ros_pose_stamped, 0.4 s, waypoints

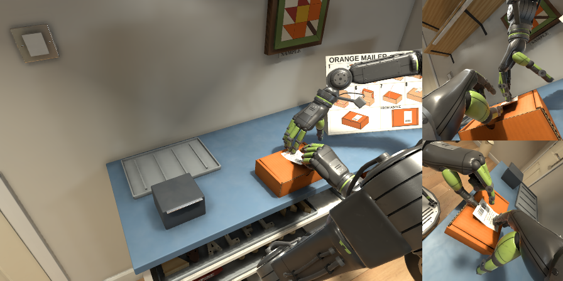R 478 -61 78, 2 -5 -100, -3 100 -5, 96, tips 15 -12 123, 21 106 124, 4 105 126, -13 107 122, -28 104 102. L 412 3 95, 87 6 -50, -48 -18 -86, 18, tips 16 -22 125, 17 -66 126, 6 -44 67, -10 -41 58, -22 -40 53. Base. Camera -57 514 620, 75 -33 -58, -42 -91 -4
right_pose: {position: {x: 0.4782, y: -0.0607, z: 0.0783}, orientation: {x: -0.015, y: 1.000, z: -0.025, w: 0.007}}
right_gripper: {position: 0.0960}
right_thumb: {thumb_x: 0.0150, thumb_y: -0.0119, thumb_z: 0.1230}
right_index: {index_x: 0.0214, index_y: 0.1056, index_z: 0.1242}
right_middle: {middle_x: 0.0045, middle_y: 0.1052, middle_z: 0.1258}
right_ring: {ring_x: -0.0127, ring_y: 0.1069, ring_z: 0.1218}
right_little: {little_x: -0.0278, little_y: 0.1043, little_z: 0.1022}
left_pose: {position: {x: 0.4116, y: 0.0027, z: 0.0952}, orientation: {x: -0.674, y: 0.542, z: -0.368, w: 0.342}}
left_gripper: {position: 0.0178}
left_thumb: {thumb_x: 0.0158, thumb_y: -0.0219, thumb_z: 0.1247}
left_index: {index_x: 0.0172, index_y: -0.0656, index_z: 0.1260}
left_middle: {middle_x: 0.0064, middle_y: -0.0438, middle_z: 0.0666}
left_ring: {ring_x: -0.0099, ring_y: -0.0414, ring_z: 0.0585}
left_little: {little_x: -0.0222, little_y: -0.0405, little_z: 0.0532}
base: {forward: 0.0000, left: 0.0000, turn_left: 0.000}

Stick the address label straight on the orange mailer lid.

right_pose: {position: {x: 0.4779, y: -0.0625, z: 0.0696}, orientation: {x: -0.007, y: 0.999, z: -0.040, w: 0.000}}
right_thumb: {thumb_x: 0.0151, thumb_y: -0.0111, thumb_z: 0.1231}
right_index: {index_x: 0.0214, index_y: 0.1057, index_z: 0.1245}
right_middle: {middle_x: 0.0014, middle_y: 0.1096, middle_z: 0.1264}
right_ring: {ring_x: -0.0127, ring_y: 0.1071, ring_z: 0.1220}
right_little: {little_x: -0.0278, little_y: 0.1044, little_z: 0.1023}
left_pose: {position: {x: 0.3960, y: 0.0010, z: 0.0951}, orientation: {x: -0.674, y: 0.543, z: -0.368, w: 0.341}}
left_gripper: {position: 0.0308}
left_thumb: {thumb_x: 0.0153, thumb_y: -0.0117, thumb_z: 0.1230}
left_index: {index_x: 0.0161, index_y: -0.0705, index_z: 0.1255}
left_middle: {middle_x: 0.0064, middle_y: -0.0439, middle_z: 0.0726}
left_ring: {ring_x: -0.0098, ring_y: -0.0404, ring_z: 0.0636}
left_little: {little_x: -0.0215, little_y: -0.0395, little_z: 0.0574}
base: {forward: -0.0003, left: 0.0000, turn_left: 0.000}
